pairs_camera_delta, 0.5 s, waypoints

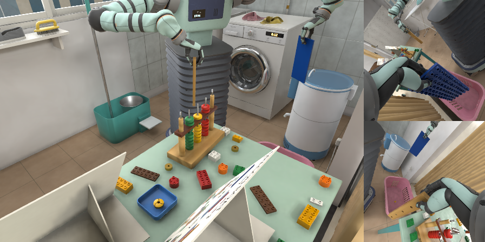R 54 -240 1016, 9 79 60, 100 -6 -7, 6, tips 13 29 104, 21 47 105, 4 47 105. L 600 -385 1184, 3 84 55, 90 -26 34, 1, tips 13 -32 104, 21 -45 105, 7 -46 105. Base. Camera 1320, -3 -83 -55

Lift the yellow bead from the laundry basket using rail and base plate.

R: position x=-2 y=+0 z=+0 rotation rx=+0.1 ry=+0.1 rz=-0.1 grip=-6 thumb thumb_x=+3 thumb_y=+27 thumb_z=-13 index index_x=-3 index_y=-13 index_z=-6 middle middle_x=+0 middle_y=-15 middle_z=-9 | L: position x=-2 y=-2 z=-1 rotation rx=+0.1 ry=+0.0 rz=+0.0 grip=-1 thumb thumb_x=+0 thumb_y=-20 thumb_z=-8 index index_x=-3 index_y=+7 index_z=-3 middle middle_x=-3 middle_y=+12 middle_z=-6 | base forward=+14 left=+10 turn_left=+4.6
